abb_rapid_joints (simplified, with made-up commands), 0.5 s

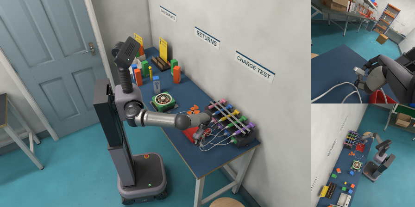R joints 97 28 51 79 103 98 30, 464 -223 63, 14 -33 -93, -92 -39 0, 5, tips 15 26 91, 15 50 92, 6 38 53, -8 35 48. Torso joints 772. Base. Camera 165 -1030 1260, 3 73 -69, 99 -12 -9
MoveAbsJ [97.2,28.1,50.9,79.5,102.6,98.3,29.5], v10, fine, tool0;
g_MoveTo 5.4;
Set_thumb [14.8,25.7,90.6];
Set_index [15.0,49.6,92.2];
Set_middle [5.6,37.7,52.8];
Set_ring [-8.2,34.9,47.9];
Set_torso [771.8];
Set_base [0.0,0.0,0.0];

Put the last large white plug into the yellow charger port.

MoveAbsJ [103.2,21.7,52.2,92.1,95.9,98.6,23.0], v150, fine, tool0;
g_MoveTo 0.0;
Set_thumb [15.7,37.5,85.2];
Set_index [17.2,38.2,85.7];
Set_middle [5.6,37.6,53.0];
Set_ring [-8.2,35.9,46.9];
